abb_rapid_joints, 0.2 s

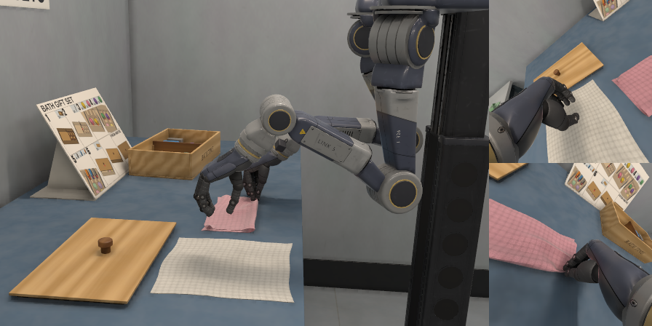R joints 18 -19 -37 110 -31 -61 37, 376 -111 17, 3 4 -100, 97 -26 2, 0, tips 13 43 125, 22 51 126, 4 54 126, -12 47 122, -28 49 109. L joints 47 2 -32 116 12 -82 -12, 430 249 108, 0 -5 -100, -100 1 0, 24, tips 15 -27 124, 21 -66 125, 4 -67 125, -12 -66 122, -27 -69 109. Torso joints 636. Base. Camera 301 1261 475, 8 -96 -26, -100 -8 2
T_ROB_R: MoveAbsJ [17.8,-18.8,-37.0,109.7,-30.9,-61.1,37.3], vmax, fine, tool0;
T_ROB_R: g_MoveTo 0.0;
T_ROB_R: Set_thumb [13.0,42.8,125.3];
T_ROB_R: Set_index [22.2,51.0,125.9];
T_ROB_R: Set_middle [3.5,54.4,125.6];
T_ROB_R: Set_ring [-12.5,47.4,122.0];
T_ROB_R: Set_little [-28.1,49.4,108.7];
T_ROB_L: MoveAbsJ [46.7,1.9,-32.0,116.2,12.2,-82.1,-11.6], vmax, fine, tool0;
T_ROB_L: g_MoveTo 24.1;
T_ROB_L: Set_thumb [14.7,-27.3,124.2];
T_ROB_L: Set_index [21.0,-66.1,125.4];
T_ROB_L: Set_middle [4.2,-66.6,125.1];
T_ROB_L: Set_ring [-12.2,-66.4,121.7];
T_ROB_L: Set_little [-27.5,-68.6,109.1];
Set_torso [635.6];
Set_base [0.0,0.0,0.0];

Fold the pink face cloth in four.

T_ROB_R: MoveAbsJ [17.7,-19.3,-36.9,109.6,-31.1,-60.9,37.4], vmax, fine, tool0;
T_ROB_R: Set_thumb [19.9,81.6,105.7];
T_ROB_R: Set_index [18.4,28.3,115.1];
T_ROB_R: Set_middle [4.7,42.8,120.2];
T_ROB_R: Set_ring [-12.4,48.2,122.0];
T_ROB_R: Set_little [-28.0,49.4,108.7];
T_ROB_L: g_MoveTo 24.2;
T_ROB_L: Set_thumb [14.9,-27.6,124.2];
T_ROB_L: Set_index [20.9,-65.8,125.4];
T_ROB_L: Set_middle [4.3,-66.7,125.0];
T_ROB_L: Set_ring [-12.2,-66.5,121.7];
T_ROB_L: Set_little [-27.5,-68.8,109.1];
Set_base [0.2,-0.3,0.0];
